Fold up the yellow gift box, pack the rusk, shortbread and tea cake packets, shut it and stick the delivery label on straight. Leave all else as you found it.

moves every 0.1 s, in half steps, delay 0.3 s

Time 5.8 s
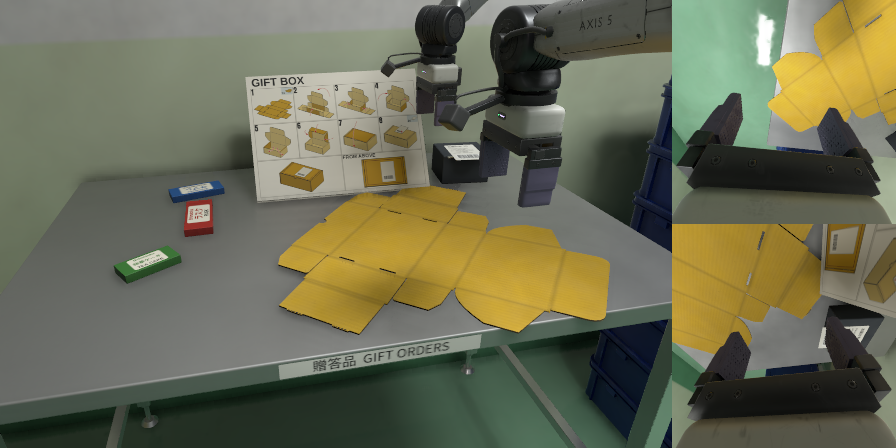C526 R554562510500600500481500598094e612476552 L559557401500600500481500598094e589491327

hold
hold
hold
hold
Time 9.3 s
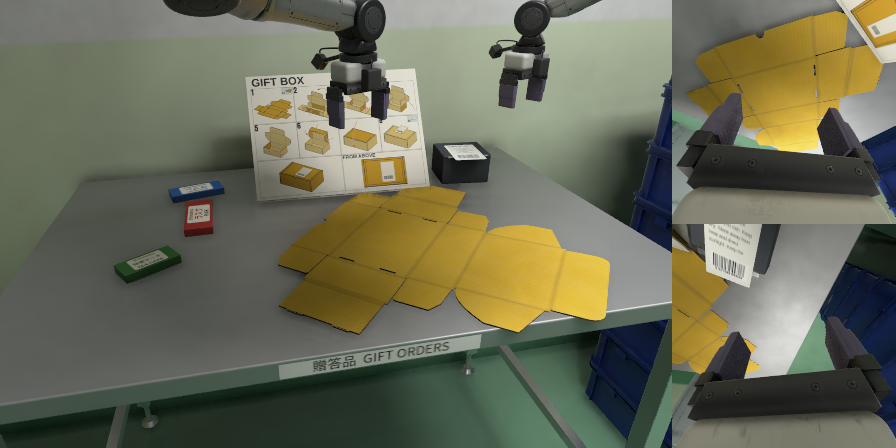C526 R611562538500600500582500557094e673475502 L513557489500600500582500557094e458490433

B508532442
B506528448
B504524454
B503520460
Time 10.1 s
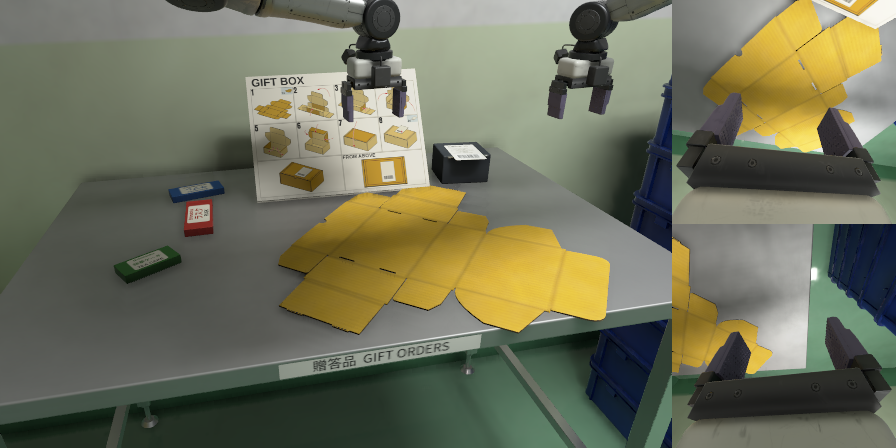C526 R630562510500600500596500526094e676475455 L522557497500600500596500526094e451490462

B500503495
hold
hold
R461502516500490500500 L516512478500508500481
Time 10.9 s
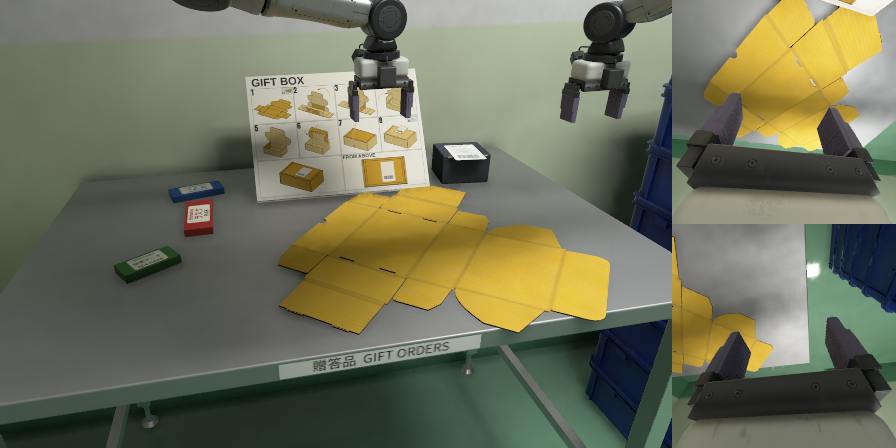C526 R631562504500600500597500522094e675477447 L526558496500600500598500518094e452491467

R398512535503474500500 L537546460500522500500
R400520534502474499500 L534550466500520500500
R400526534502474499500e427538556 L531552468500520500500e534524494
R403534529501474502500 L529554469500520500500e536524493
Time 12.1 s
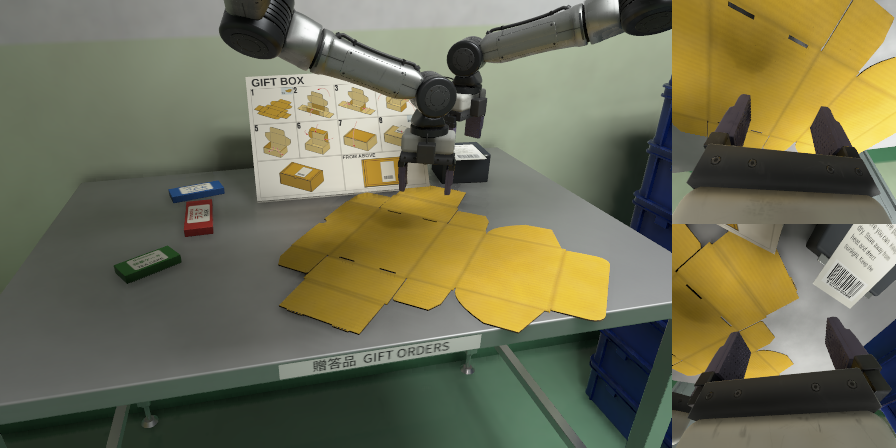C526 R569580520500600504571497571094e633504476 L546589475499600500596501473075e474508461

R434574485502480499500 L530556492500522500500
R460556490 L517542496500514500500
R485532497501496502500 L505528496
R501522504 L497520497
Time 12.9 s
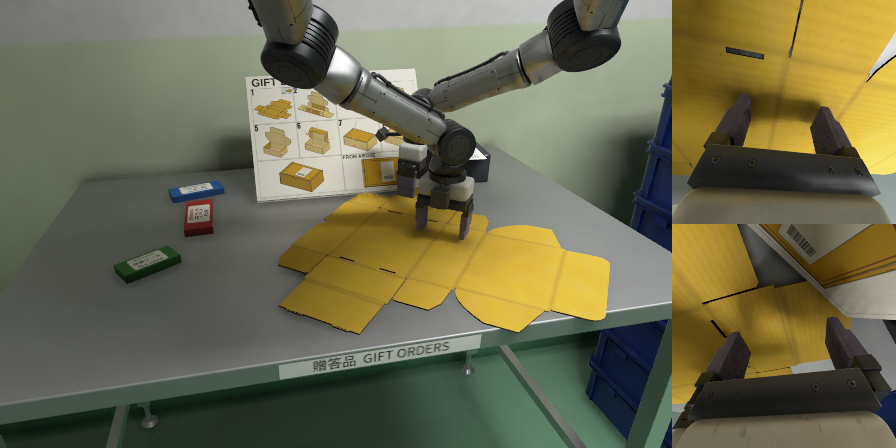C526 R547604516499600505553496585094e608518475 L555610472499600500588500453075e489518452

L500500500
hold
L500504500
L500508500
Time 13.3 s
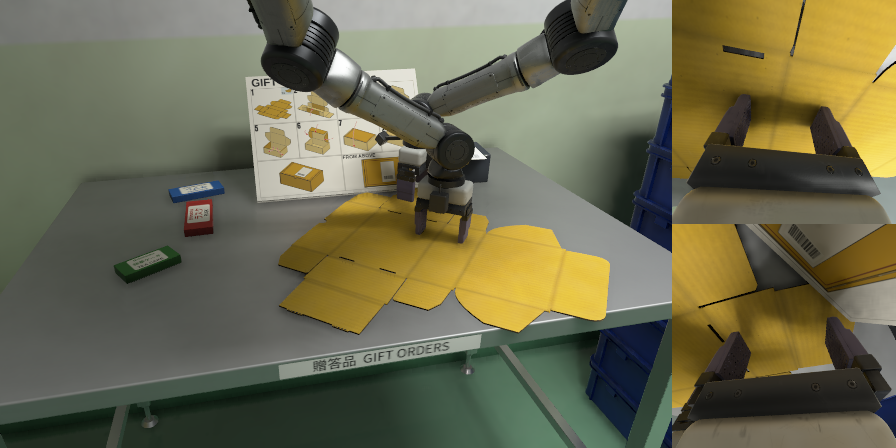C526 R547605516499600505553496585094e607518475 L554611471500600500588500453075e489519452

L500510500
L500514500
L500500500
hold
hold
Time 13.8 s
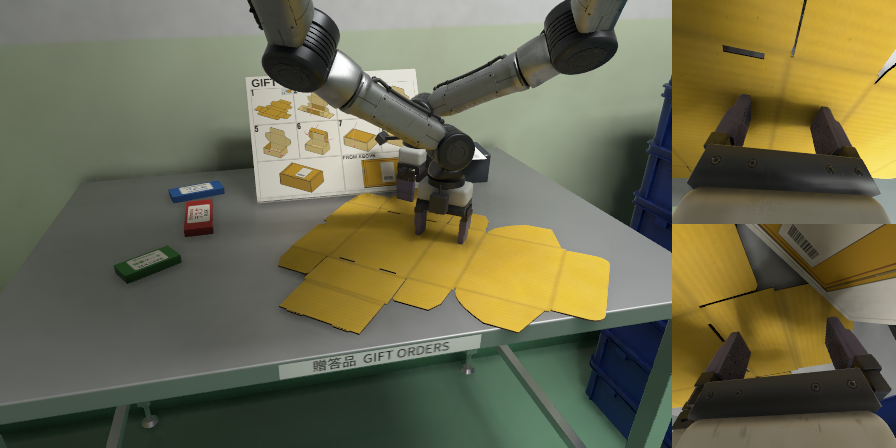C526 R547605516499600505553496585094e607518475 L554611471499600500588501453075e490519452

hold
hold
hold
R500502506 L500506497
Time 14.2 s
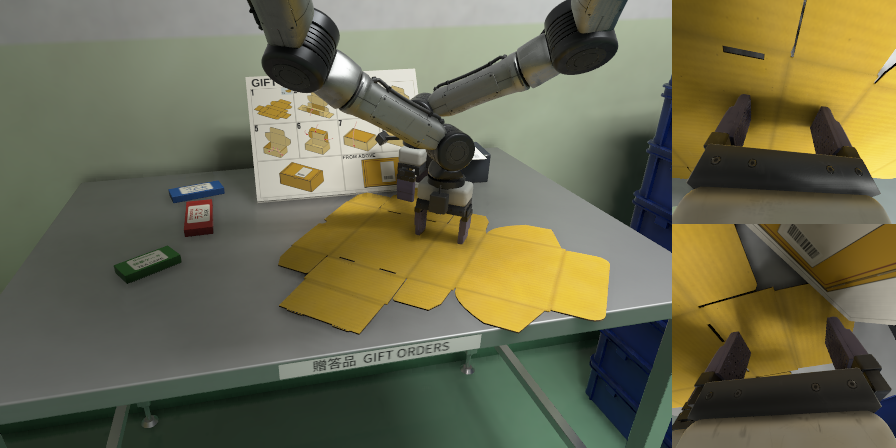C526 R547605516499600505553496585094e607518475 L554611471499600500588501453075e490519452

R499506511 L499512496
R498508513 L498516494499502498500
R498508510 L496522493
R498504513
R499502517
R497500518500498500500
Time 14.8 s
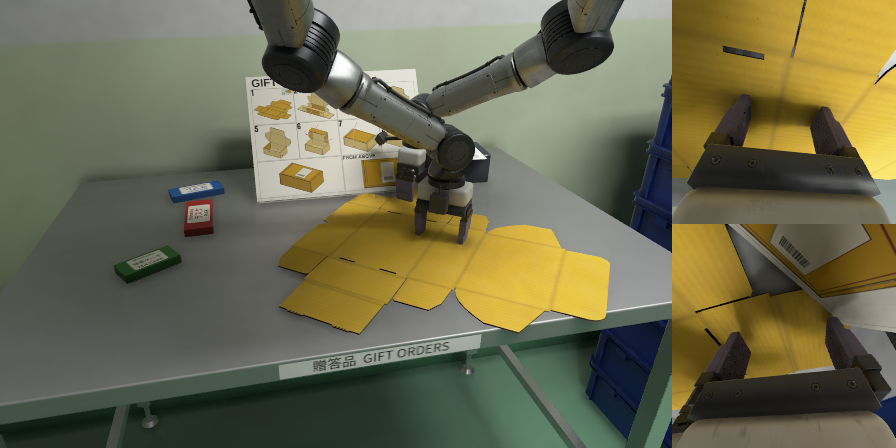C526 R547606518499600505553496585094e605518475 L554611471499600501588501453075e490519451

R496498522
R496498522
hold
hold
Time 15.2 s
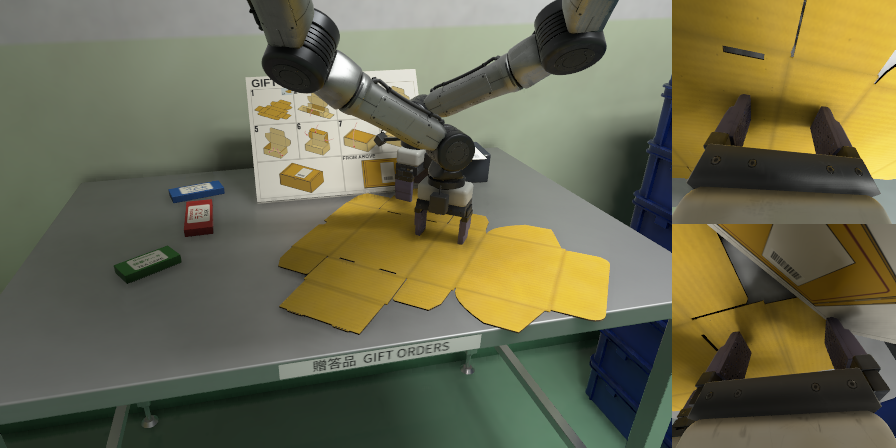C526 R547607520499600505553497585093e602518476 L554611471499600501588501453075e490519451

L497522487
hold
L495524485
L495528485
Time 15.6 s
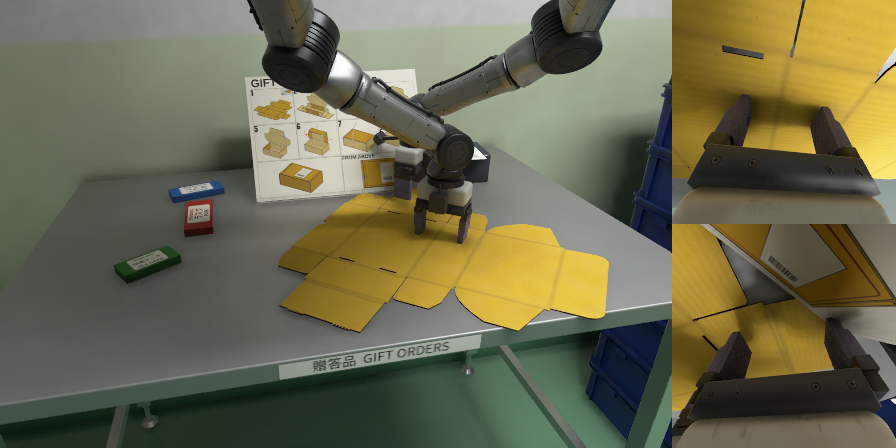C526 R546607522500600504554496584092e601518476 L554611472499600501588501453075e490519451

L496530483
L494534481
R499500514
R497500518
R497500521
R497500524
R497498527
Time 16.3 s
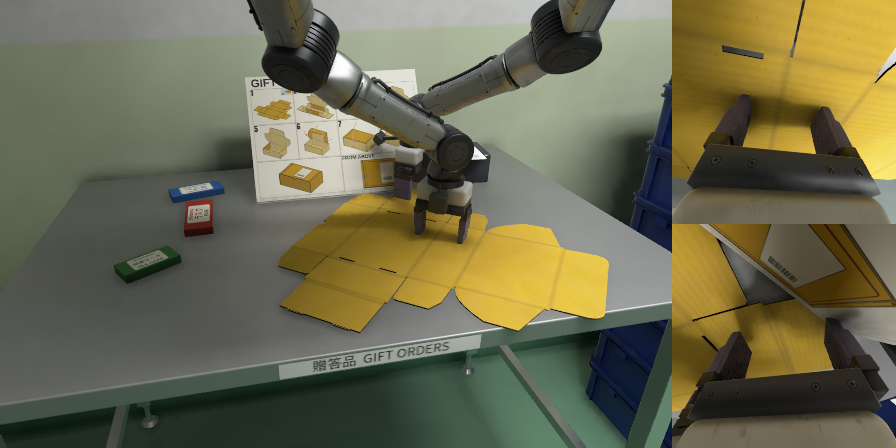C526 R546607522500600504554497584091e601518476 L554611472500600501588501453075e490519451

R497498530
R496498532
R496498535
hold
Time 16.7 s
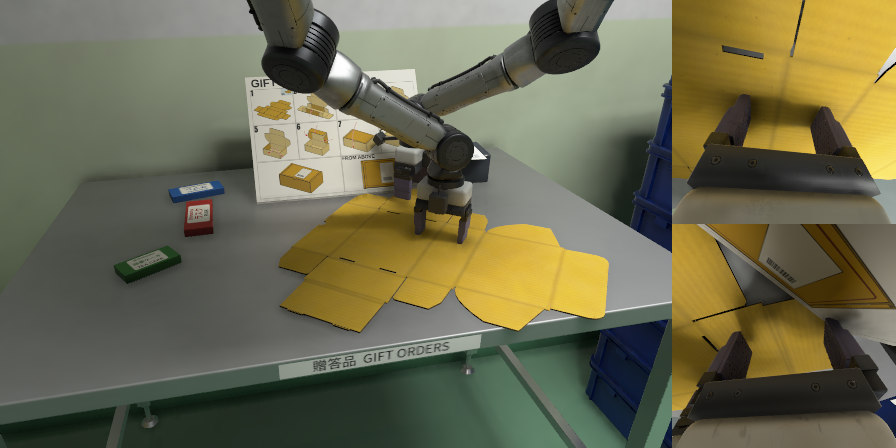C526 R546607522500600503554497584090e600518476 L554611472500600501588501453075e489519451

R499500498500500500500 L498500504500500500500
hold
hold
hold
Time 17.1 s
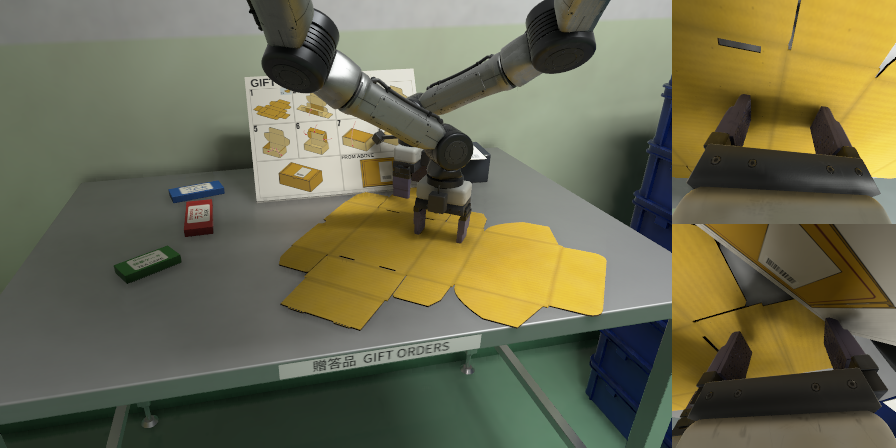C526 R546607524500600504554497584091e599518477 L554611473500600501588501453075e490519452

hold
R514498483 L487480498502502499500
R526492466 L468462496
R536492459 L436466500500504500500
R533492458 L409482502500508500500e409476521
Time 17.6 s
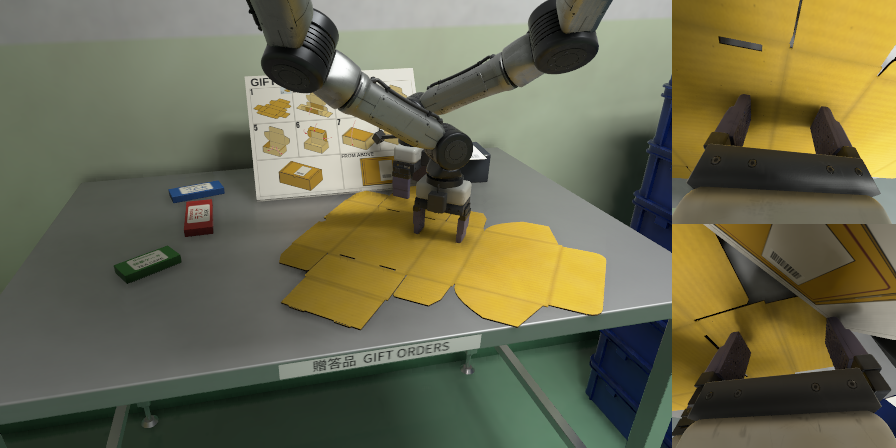C526 R546606523500600504555496584094e600518476 L553611473499600501588501453075e489519452

R531494457 L392492504500508500500
R529496457 L390496505500506500500
R527498455 L392500504500506500500
R523500451 L395500507501506502500e415476497
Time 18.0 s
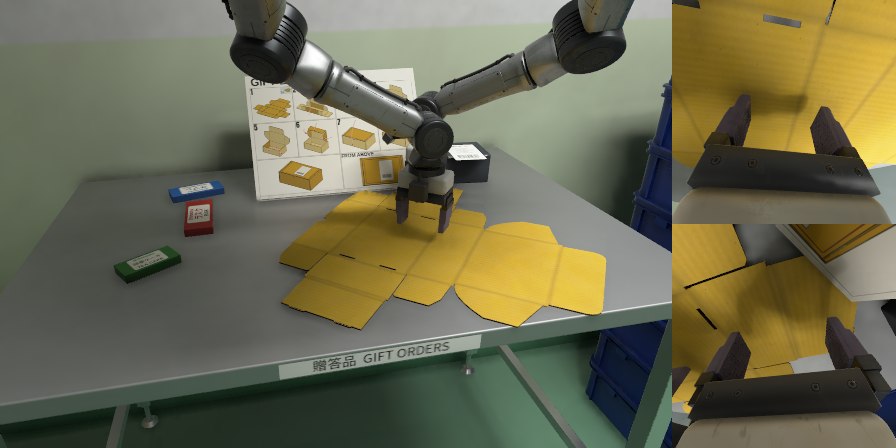C526 R552604515500600504554497584094e612518474 L542605472500600502586501450075e474515456

R510500436 L401502517501506502500e429472498
R496502416 L411500529500508500500
R482502407e516512478 L413502534500510500500
R474502406 L414502538501510502500
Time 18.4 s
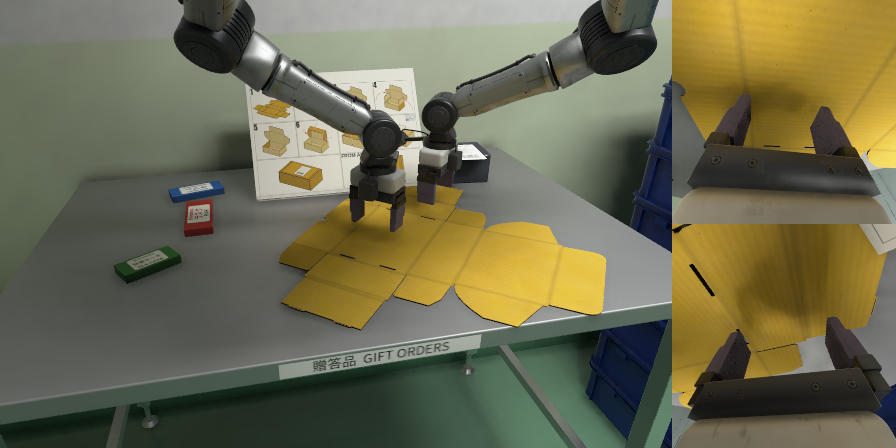C526 R557603507500600504554497584094e621518471 L522604473500600502584501446075e455511456

R468500411 L416502541501508502500
R462502411 L419500544503508500500
R455504415497498500500 L419500544503510500500
R448504418497496500500 L420500545501510502500e473478500
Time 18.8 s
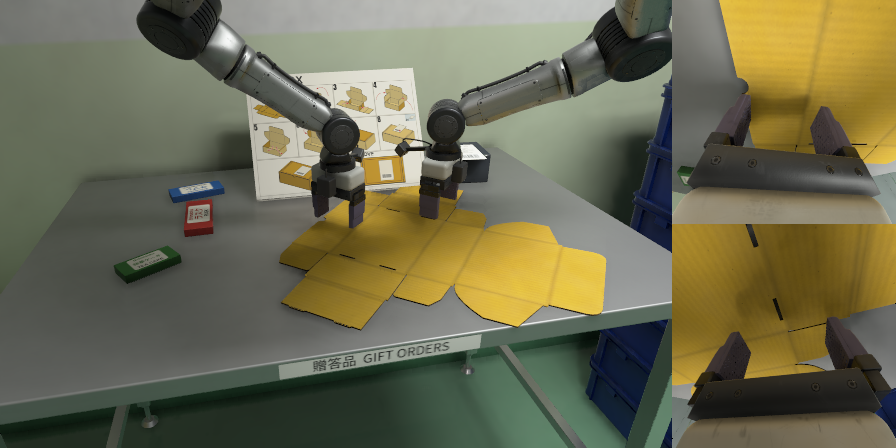C526 R555603488500600504554497584094e625520466 L500605480499600503580502440075e443505455

R444504424497494500500 L421500550500508500500e480480501
R440504428497494500500 L424502553500508500500
R434504430497496500500 L425504554501506502500
R427506434497496500500e436528484 L434504555503506500500
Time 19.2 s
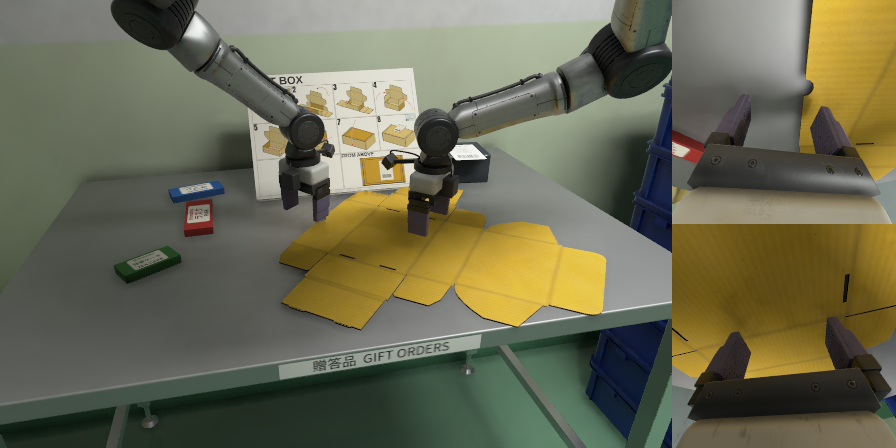C526 R546604469500600503553498585094e621526461 L483605489499600504576503435075e436501454

R416510443497496500500e420526484 L458506540
R404512454498496501500e408524482 L483506523500502500500
R397512454498496501500e401522477 L498506513
R398512453500496500500e397518473 L499508514
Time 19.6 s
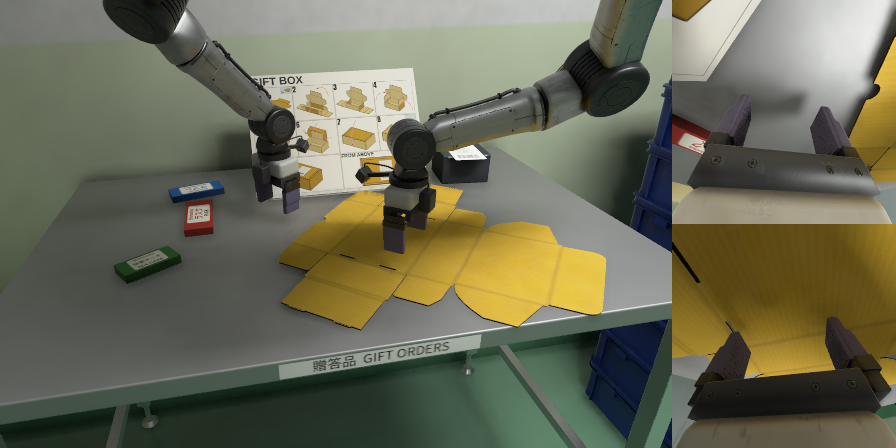C526 R532605455500600501550499586094e610533457 L468605501500600505573504431075e434500454

R397512454500496500500 L496508514
R405512458497496500500 L498506513
R442514473
R484516490 L501502504
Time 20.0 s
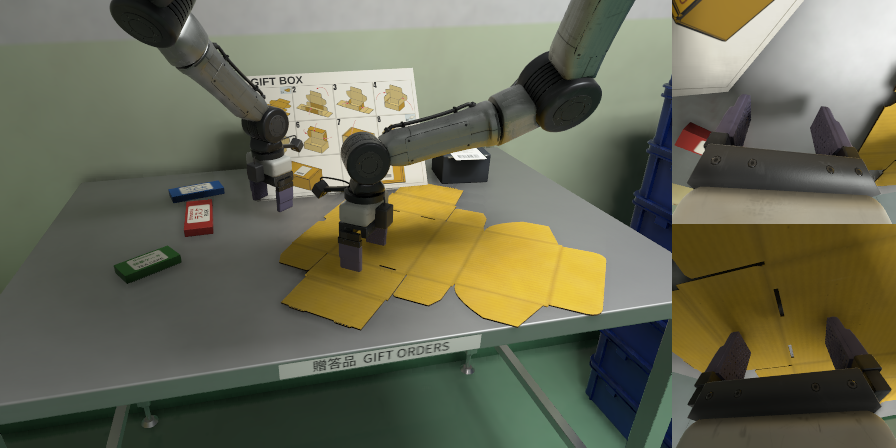C526 R511607445500600500548500588094e589537452 L466606505500600505572504431075e436501454

R507518499
R509518498
R510522496
R513524497
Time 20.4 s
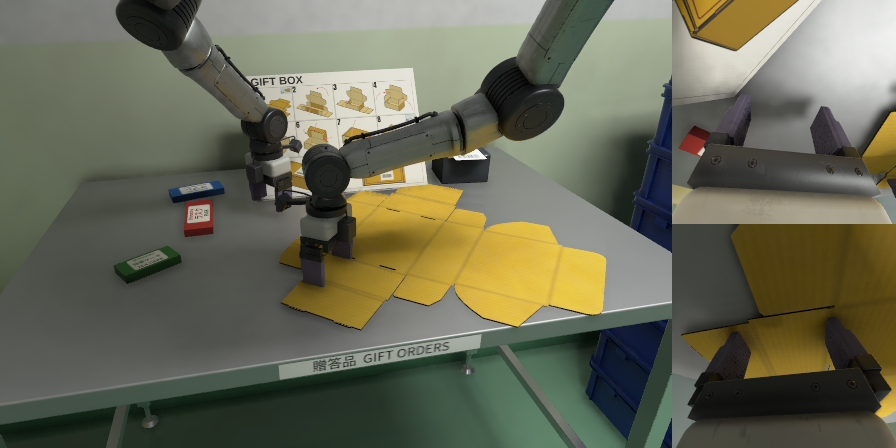C526 R498610439500600499546501589094e575538447 L465607507500600505572504431075e438502455

R513526497
hold
hold
hold
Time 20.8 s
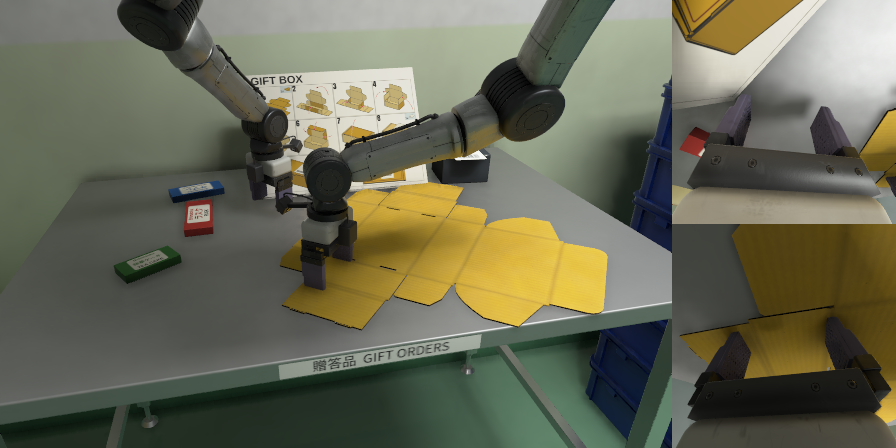C526 R498611439500600500546500589094e575539446 L465607507500600505572504431075e438503455

hold
L502500496
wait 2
L503500497
hold
L502500499
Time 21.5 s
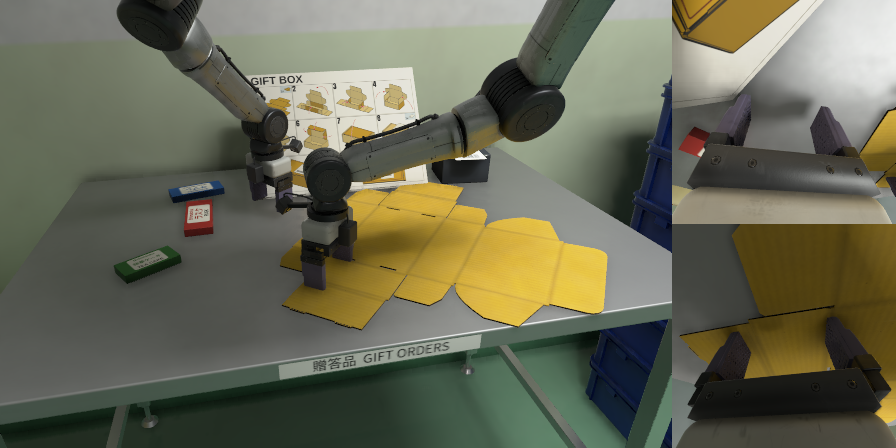C526 R498611439500600500546500589094e576539446 L465607507500600505572504431075e438503455

L500500503
L501500507
L502502509
L499502508
L499500508
L499500511
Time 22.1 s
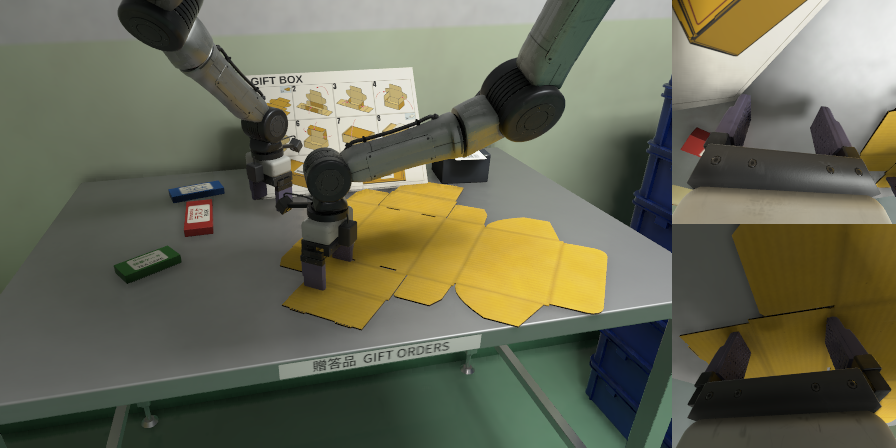C526 R498611439500600500546500589094e576539446 L465607508500600505572504431075e438503455

L499500514
L497498518
L497498521
L497496521
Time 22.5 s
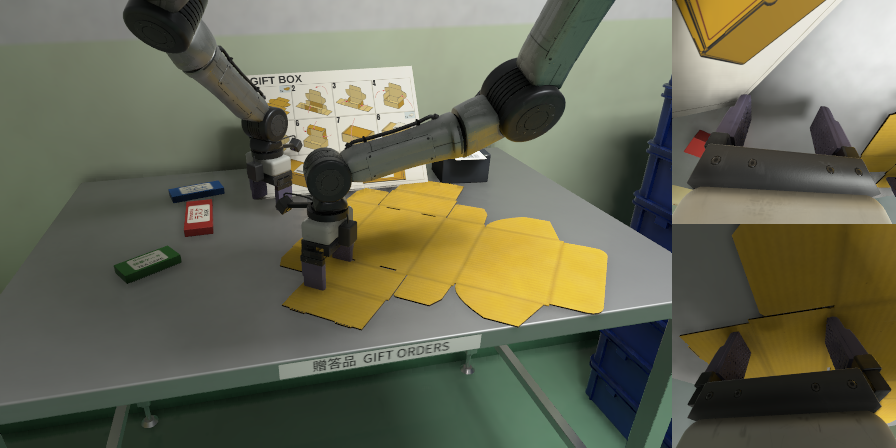C526 R498611439500600500546500589094e576539447 L465607509500600504572503431074e440504455

L496496522
L494496524
L494496527
R501500502500500500500 L500498500500500500500
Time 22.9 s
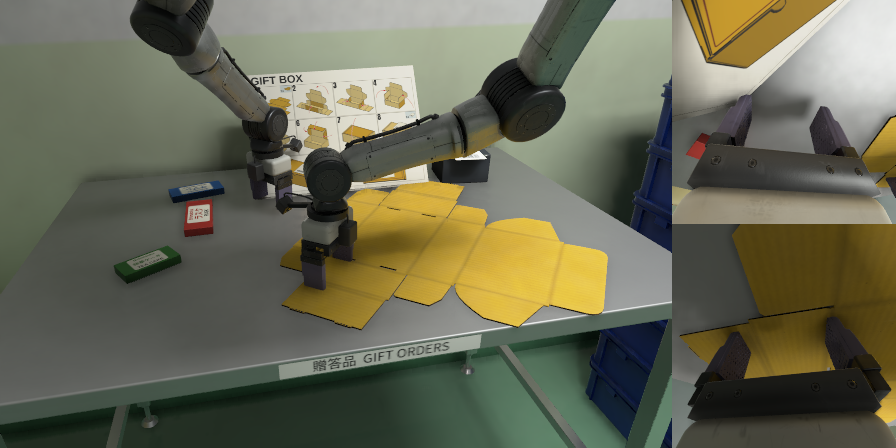C526 R498611439500600500546500589094e576539447 L465608511500600503572502431073e442505455

L500496497503500500500
hold
hold
hold
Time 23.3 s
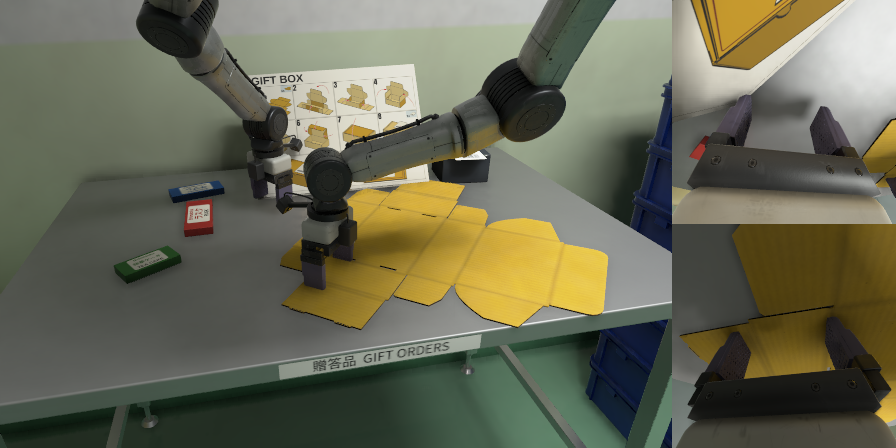C526 R498611439500600500546500589094e576539447 L465608512500600503572502431075e443505456

hold
R504510499 L499498498503500500500
R506516498
R509522498
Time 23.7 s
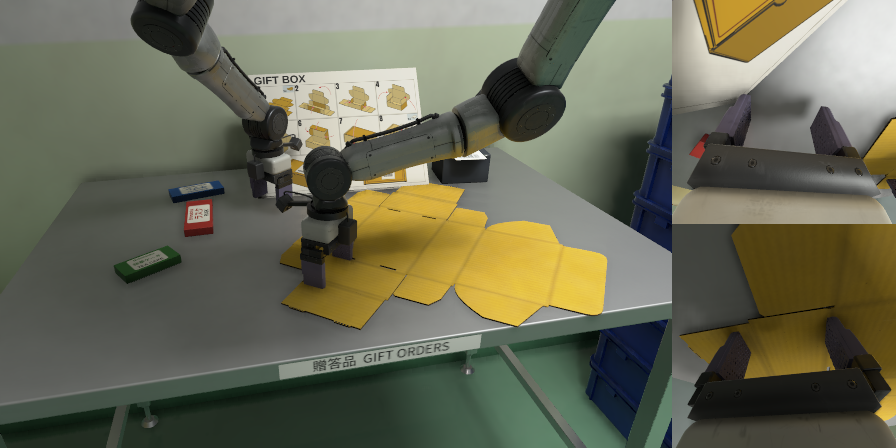C526 R498611440499600500546500589094e576539447 L465607512500600504572503431075e442505455

R509524498 L500504500
R510526496 L500504503
L499502508
L498500513
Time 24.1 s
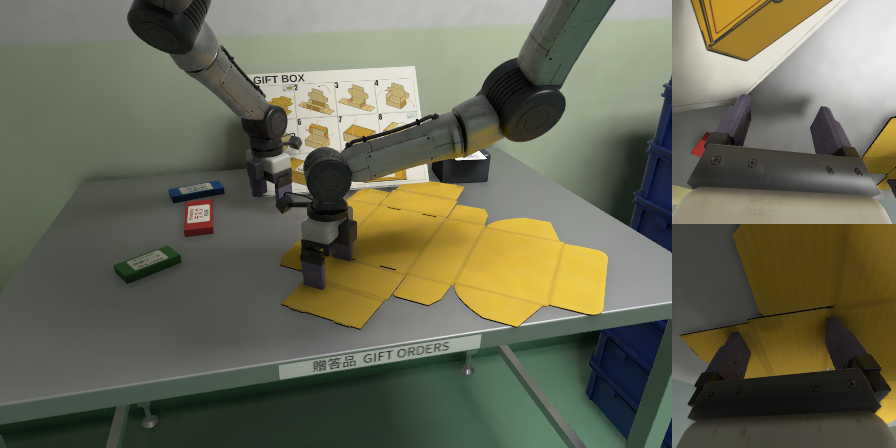C526 R498611440499600500546500589094e576539446 L465607512500600506572504431075e441504455

L497498515
L497496518
L497496518
hold
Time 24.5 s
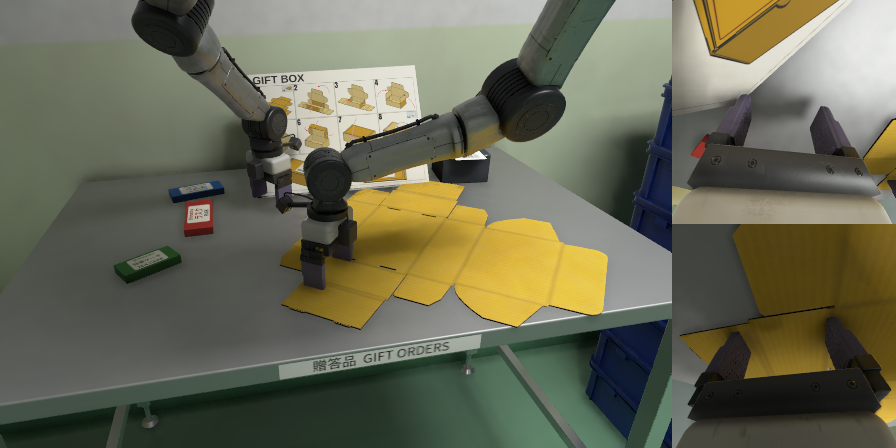C526 R498611440499600500546500589094e576539446 L465608512500600505572503431074e442505455

hold
L498496513
hold
hold
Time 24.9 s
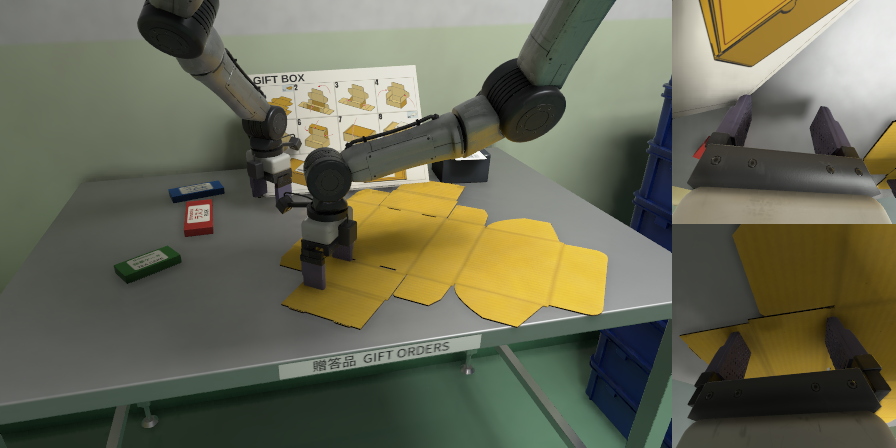C526 R498611440499600500546500589094e576539446 L464608513500600504572503431073e444506456

hold
hold
hold
L498498510
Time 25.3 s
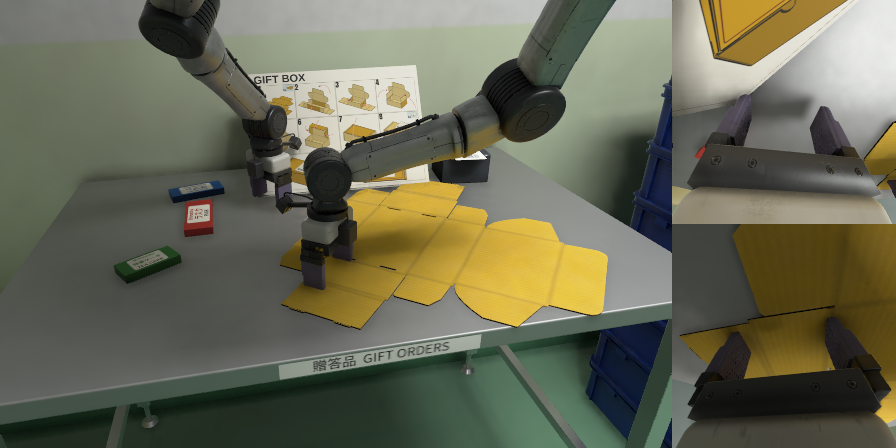C526 R498611440499600500546500589094e576539446 L464608514500600504572503431074e444506456

L498500513
L498500513
L497500515
L497500515
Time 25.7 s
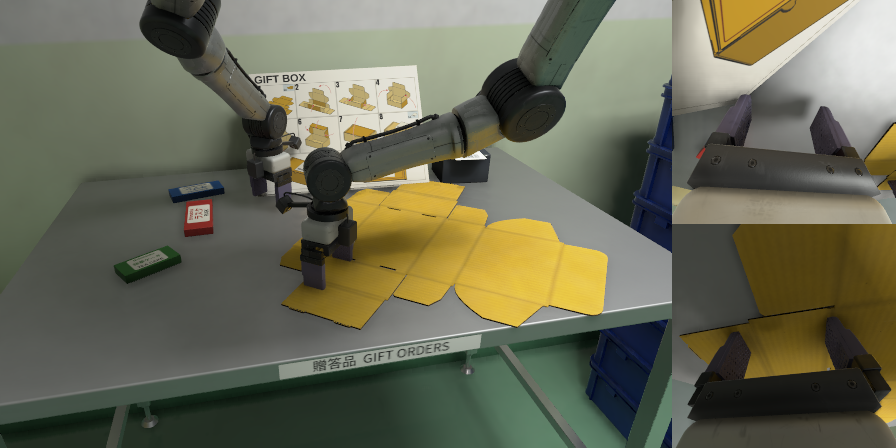C526 R498611440499600500546500589094e576539446 L464608515500600504572503431074e445506456

L496500517
L497498515
hold
hold
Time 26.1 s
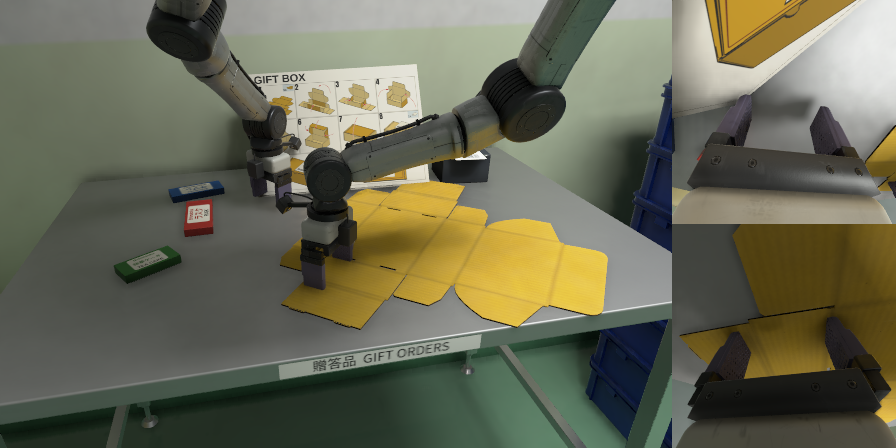C526 R498611440499600500546500589094e576539446 L464608516500600504572503431074e447507456

hold
hold
hold
hold
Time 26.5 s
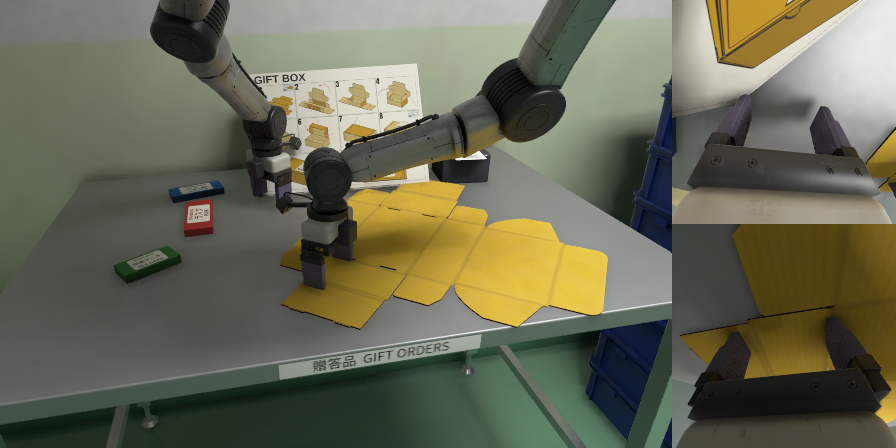C526 R498611440499600500546500589094e576539446 L464608516500600504572503431074e448507456

hold
R504506499 L504486486
R503488503 L513476463
R522478510 L528480438499494498500e444464496
R547478517 L545492427496488498500e462474496
